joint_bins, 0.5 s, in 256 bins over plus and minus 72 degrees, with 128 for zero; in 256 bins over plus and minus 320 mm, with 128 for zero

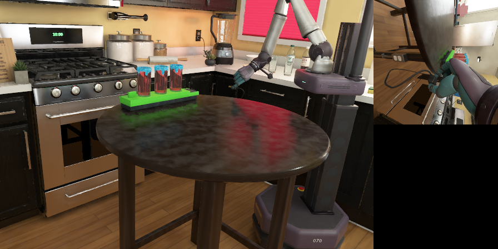R joints 38 37 4 130 -67 -46 -44, 464 -111 952, 62 -28 -73, 41 91 0, 9, tips 19 30 124, 15 64 125, 6 45 62, -10 43 56, -22 42 51. Torso joints 760. Base. Camera 829 1597 1308, -6 -94 -33, -100 4 6

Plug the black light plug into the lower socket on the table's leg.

128 128 128 128 127 128 128 0 127 128 128 128 128 128 128 128 128 128 128 128 128 128 128 128 128 128 128
